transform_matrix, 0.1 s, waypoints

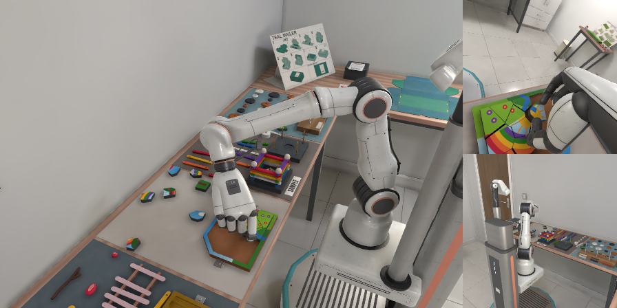R 377 332 34, -4 -6 -100, -67 74 -2, 21, tips 25 37 155, 25 94 157, 9 64 89, -15 61 80, -31 59 73. Camera 87 960 787, 38 -73 -57, -89 -46 -1
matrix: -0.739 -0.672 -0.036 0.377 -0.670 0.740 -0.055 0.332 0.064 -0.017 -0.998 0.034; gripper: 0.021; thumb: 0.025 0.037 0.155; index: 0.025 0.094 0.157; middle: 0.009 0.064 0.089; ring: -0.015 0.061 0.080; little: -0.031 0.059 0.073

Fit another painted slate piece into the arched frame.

matrix: -0.742 -0.669 -0.035 0.376 -0.668 0.743 -0.051 0.332 0.060 -0.014 -0.998 0.035; gripper: 0.005; thumb: 0.025 0.049 0.151; index: 0.026 0.083 0.152; middle: 0.009 0.064 0.090; ring: -0.015 0.062 0.079
